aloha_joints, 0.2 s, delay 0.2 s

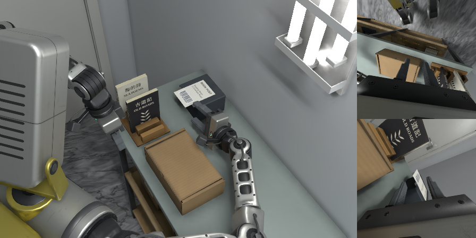R joints 55 34 -67 75 -36 35 -164, 575 -27 93, 33 93 -16, 25 7 97, 52. L joints 107 37 -90 128 103 -78 68, 315 53 173, 6 -21 -98, 41 90 -17, 35. Torso joints 347. Base. Camera -115 -482 1073, 50 38 -77, 59 -81 -1
[1.859, 0.646, -1.570, 2.237, 1.797, -1.354, 1.183, 0.32, 0.967, 0.597, -1.165, 1.304, -0.624, 0.605, -2.863, 0.47, 0.347, 0.000, 0.000, 0.000]

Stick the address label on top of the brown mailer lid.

[1.859, 0.647, -1.570, 2.237, 1.798, -1.353, 1.182, 0.32, 0.933, 0.519, -1.103, 1.251, -0.706, 0.609, -2.838, 0.47, 0.347, 0.000, 0.000, 0.000]
